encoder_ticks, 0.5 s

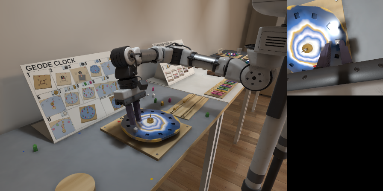R joints -8 94 -83 100 -70 94 98, 453 424 88, -24 -5 -97, -21 98 0, 22. Torso joints 600. Base. Camera -14 777 426, 71 -59 -38, -64 -77 1
1956,3122,1105,3189,1250,3118,3166,22,600,0,0,2048

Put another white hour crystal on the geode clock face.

2148,3137,1143,3276,1243,3163,3101,28,600,0,0,2048
